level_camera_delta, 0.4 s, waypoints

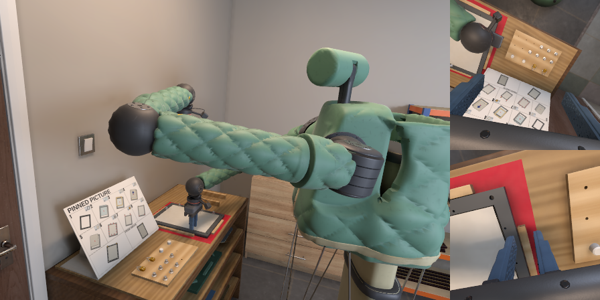R -112 719 1264, 0 100 0, -34 0 -94, 25. L -155 283 1115, 0 100 0, -15 0 -99, 110. Base. Camera 794, 2 25 97, 100 -6 0

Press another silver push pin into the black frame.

R443506358500500500503 L499501499500500500500 B500500500
